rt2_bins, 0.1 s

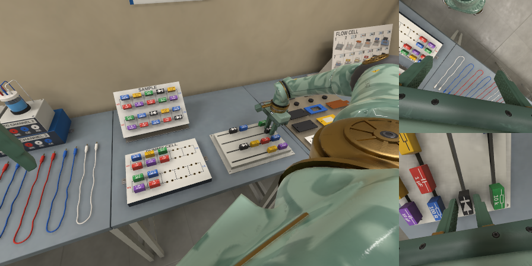R 275 -673 40, -1 -1 -100, 90 -43 0, 28. L 340 76 414, 0 0 -100, 0 100 0, 110. Base. Head -44 46. Camera 94 -56 596, 50 -48 -72, -69 -72 0

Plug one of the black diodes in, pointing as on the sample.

0 128 128 128 128 128 128 255 128 128 128 128 128 128 0 128 128 128 128 128
